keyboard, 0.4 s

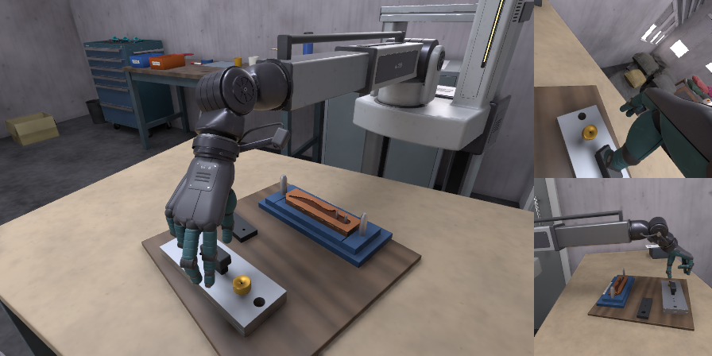R -81 303 333, -3 100 0, -26 0 -97, 71, tips 15 4 123, 24 90 123, 6 90 123, -8 31 78, -18 32 70. Base. Camera 407, -1 48 88, 100 3 0

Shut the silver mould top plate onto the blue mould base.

> a5 r9 w22 q27 j1
